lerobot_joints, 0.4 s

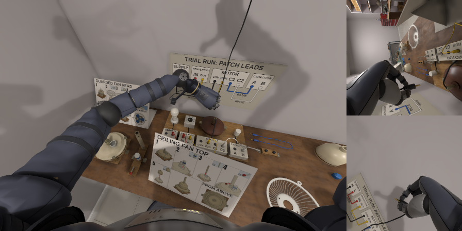R joints 130 32 -72 96 69 -99 39, 521 -140 734, 45 -26 -86, 89 24 39, 0, tips 16 37 125, 18 59 126, 7 45 62, -10 43 56, -22 42 51. L joints 72 4 -72 70 110 -56 -116, 537 -201 310, 41 -65 -64, 86 52 3, 1, tips 15 -34 124, 16 -56 126, 7 -44 66, -9 -40 58, -21 -40 53. Torso joints 807. Base. Head 0 50. Camera 127 0 714, 64 0 -77, 0 -100 0
{"right_j1.pos": 129.6, "right_j2.pos": 32.2, "right_j3.pos": -72.1, "right_j4.pos": 95.6, "right_j5.pos": 68.8, "right_j6.pos": -99.3, "right_j7.pos": 38.5, "right_grip.pos": 0, "right_thumb_x.pos": 16.3, "right_thumb_y.pos": 37.2, "right_thumb_z.pos": 124.8, "right_index_x.pos": 18.5, "right_index_y.pos": 58.8, "right_index_z.pos": 126.4, "right_middle_x.pos": 6.6, "right_middle_y.pos": 44.9, "right_middle_z.pos": 62.3, "right_ring_x.pos": -10.1, "right_ring_y.pos": 43.2, "right_ring_z.pos": 55.6, "right_little_x.pos": -22.0, "right_little_y.pos": 41.7, "right_little_z.pos": 50.5, "left_j1.pos": 72.1, "left_j2.pos": 4.5, "left_j3.pos": -72.4, "left_j4.pos": 70.1, "left_j5.pos": 109.9, "left_j6.pos": -56.4, "left_j7.pos": -116.5, "left_grip.pos": 1, "left_thumb_x.pos": 14.6, "left_thumb_y.pos": -33.8, "left_thumb_z.pos": 124.0, "left_index_x.pos": 16.0, "left_index_y.pos": -55.7, "left_index_z.pos": 125.6, "left_middle_x.pos": 6.6, "left_middle_y.pos": -43.6, "left_middle_z.pos": 66.0, "left_ring_x.pos": -9.4, "left_ring_y.pos": -40.1, "left_ring_z.pos": 58.1, "left_little_x.pos": -21.3, "left_little_y.pos": -40.3, "left_little_z.pos": 52.8, "t1.pos": 807.0, "forward.pos": 0.0, "left.pos": 0.0, "turn_left.pos": 0.0, "pan.pos": 0.1, "tilt.pos": 49.9}

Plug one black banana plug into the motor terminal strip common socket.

{"right_j1.pos": 128.4, "right_j2.pos": 33.5, "right_j3.pos": -71.4, "right_j4.pos": 96.3, "right_j5.pos": 70.2, "right_j6.pos": -99.3, "right_j7.pos": 39.5, "right_grip.pos": 0, "right_thumb_x.pos": 18.8, "right_thumb_y.pos": 55.3, "right_thumb_z.pos": 118.4, "right_index_x.pos": 19.5, "right_index_y.pos": 39.0, "right_index_z.pos": 118.5, "right_middle_x.pos": 6.6, "right_middle_y.pos": 45.0, "right_middle_z.pos": 62.3, "right_ring_x.pos": -10.2, "right_ring_y.pos": 43.5, "right_ring_z.pos": 55.5, "right_little_x.pos": -21.6, "right_little_y.pos": 41.7, "right_little_z.pos": 50.5, "left_j1.pos": 72.5, "left_j2.pos": 10.4, "left_j3.pos": -72.6, "left_j4.pos": 77.2, "left_j5.pos": 110.3, "left_j6.pos": -56.8, "left_j7.pos": -115.9, "left_grip.pos": 0, "left_thumb_x.pos": 16.8, "left_thumb_y.pos": -50.3, "left_thumb_z.pos": 118.6, "left_index_x.pos": 19.2, "left_index_y.pos": -39.3, "left_index_z.pos": 118.6, "left_middle_x.pos": 6.6, "left_middle_y.pos": -43.6, "left_middle_z.pos": 63.0, "left_ring_x.pos": -10.4, "left_ring_y.pos": -41.1, "left_ring_z.pos": 57.1, "left_little_x.pos": -21.3, "left_little_y.pos": -41.3, "left_little_z.pos": 50.8, "t1.pos": 806.2, "forward.pos": 0.0, "left.pos": 0.0, "turn_left.pos": 0.0, "pan.pos": 0.1, "tilt.pos": 49.8}
